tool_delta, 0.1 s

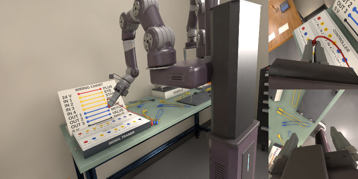R 453 59 1152, 0 100 0, 99 0 -17, 94. L -163 236 771, -63 69 -36, -3 44 90, 11. Base. Camera 1240, -3 22 98, 99 12 0

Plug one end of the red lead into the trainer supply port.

R500500500 L538504530503502462489 B500500500
